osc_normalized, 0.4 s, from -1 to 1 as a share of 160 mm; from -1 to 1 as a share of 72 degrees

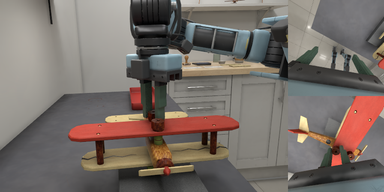R 532 -165 146, 0 0 -100, -39 92 0, 24. L 445 169 202, 0 0 -100, 0 -100 0, 110. Base. Camera 713 254 288, -35 -91 -22, -93 36 -3

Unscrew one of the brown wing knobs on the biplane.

[0.000, -0.001, -0.005, 0.000, 0.002, 0.003, 0.37, 0.000, 0.000, 0.000, 0.000, 0.000, 0.000, -1.00, 0.000, 0.000, 0.000]
